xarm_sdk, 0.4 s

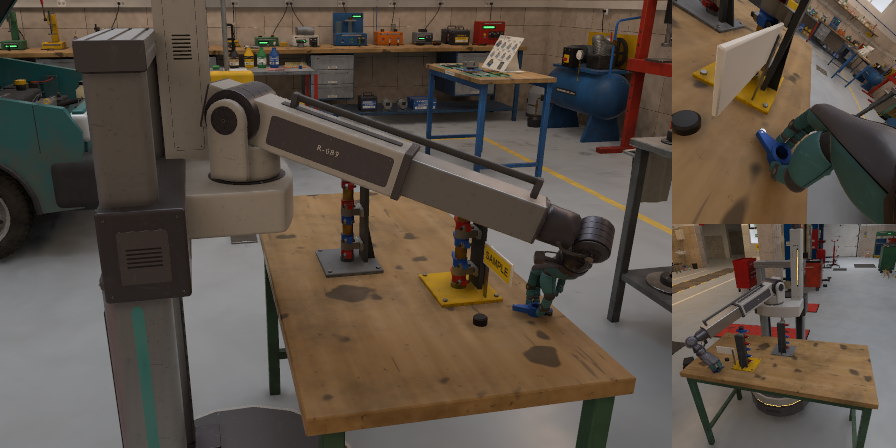R 630 -222 22, -13 3 -99, 16 99 1, 24, tips 15 28 121, 24 67 123, 6 67 123, -8 30 73, -17 31 64. Base. Camera -44 -1276 637, 21 92 -34, 98 -22 0
arm.set_servo_cartesian([630.4, -222.3, 22.4, 179.6, -7.9, 171.0])
arm.set_gripper_position(219)
arm.move_thumb(14.8, 27.9, 121.5)
arm.move_index(23.6, 66.9, 122.8)
arm.move_middle(6.3, 66.9, 122.7)
arm.move_ring(-8.0, 30.1, 73.3)
arm.move_little(-16.6, 31.1, 64.5)
base.move(0.0, 0.0, 0.0)

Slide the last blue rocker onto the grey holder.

arm.set_servo_cartesian([631.6, -198.0, 87.7, 179.6, -4.5, 167.7])
arm.set_gripper_position(84)
arm.move_thumb(17.0, 47.2, 114.1)
arm.move_index(21.9, 55.0, 120.0)
arm.move_middle(5.5, 56.0, 118.8)
arm.move_ring(-7.9, 28.4, 67.0)
arm.move_little(-16.4, 30.9, 57.8)
base.move(0.1, -0.1, 0.0)
